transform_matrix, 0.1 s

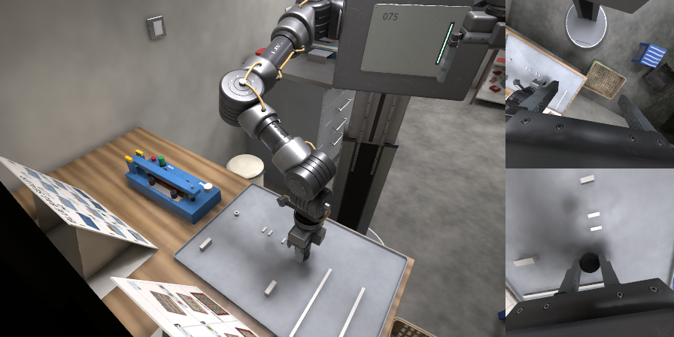R 518 -172 43, 0 0 -100, -95 32 0, 33. L 296 113 466, 0 0 -100, 0 100 0, 110. Camera 991 -151 714, -73 -24 -64, -30 95 -2
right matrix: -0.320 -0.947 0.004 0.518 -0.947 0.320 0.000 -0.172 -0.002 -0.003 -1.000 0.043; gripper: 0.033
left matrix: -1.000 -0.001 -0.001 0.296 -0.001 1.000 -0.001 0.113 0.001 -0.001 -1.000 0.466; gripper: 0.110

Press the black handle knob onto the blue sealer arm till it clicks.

right matrix: -0.326 -0.945 0.003 0.510 -0.945 0.326 0.000 -0.211 -0.001 -0.003 -1.000 0.073; gripper: 0.023
left matrix: -1.000 0.000 0.000 0.296 0.000 1.000 -0.001 0.112 0.000 -0.001 -1.000 0.466
